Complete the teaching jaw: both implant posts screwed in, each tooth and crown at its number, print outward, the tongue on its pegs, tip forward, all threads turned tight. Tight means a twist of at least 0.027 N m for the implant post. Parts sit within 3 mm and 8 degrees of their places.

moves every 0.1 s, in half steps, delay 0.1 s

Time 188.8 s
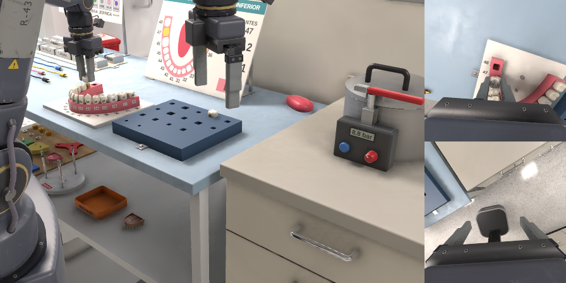C525 R500565435500600500541500409110e457485373 L407611598500600500587500450024e373525533

L499510498
L499510498
L499510498
L499508498
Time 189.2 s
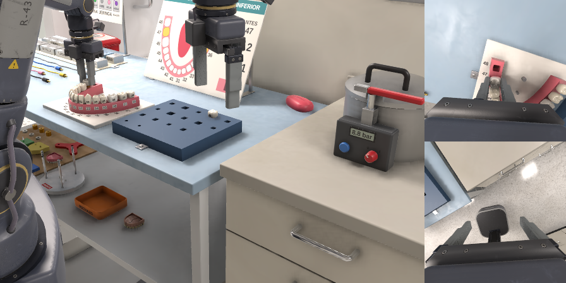C525 R500565435500600500541500409110e457485373 L407613598500600500587500450024e373526533

L499504496
L499500496
hold
L499500498
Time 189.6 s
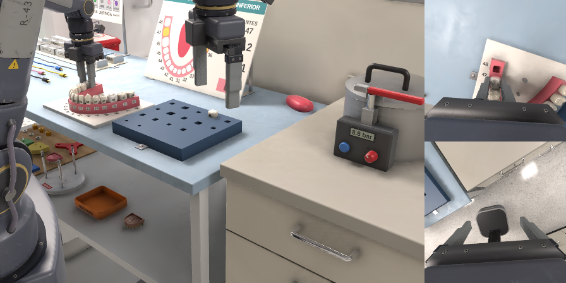C525 R500565435500600500541500409110e457485373 L407615598500600500587500450024e373526534

hold
hold
L499500498500500500510
L499500498500500500509
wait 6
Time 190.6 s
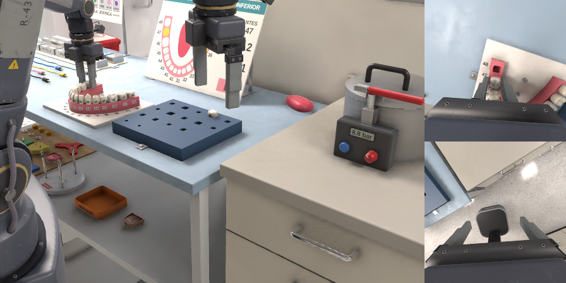C525 R500565436500600500541500409110e457485373 L407615598500600500587500450033e373527534

L501482497
L502454495
L520432484500496500500e503472484
L554430463500488500500e516464479
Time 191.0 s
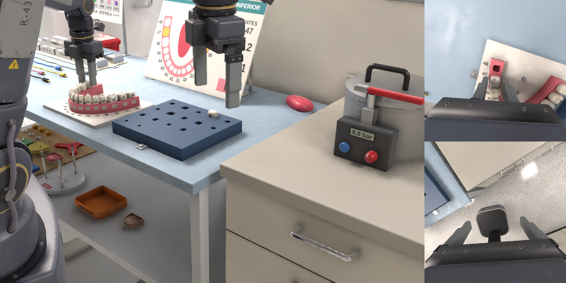C525 R500565436500600500541500409110e457485373 L407613599500600500587500450033e373525533

L588446444500476500500e535464479
L605468433500460500500e546470481
L611486427500450500500
L611496427500448500500
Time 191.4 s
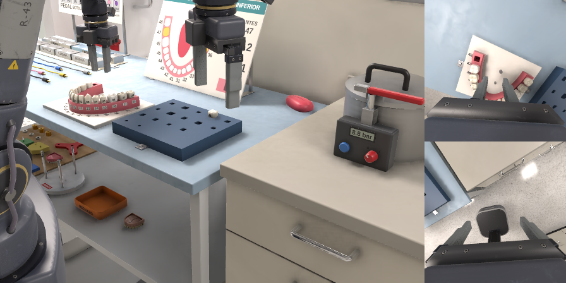C525 R500565435500600500541500409110e457485373 L423601589500600500594500466033e379518528

L610498429500448500500
L612498429500446500500
L613498426500446500500
L613498426499446498500
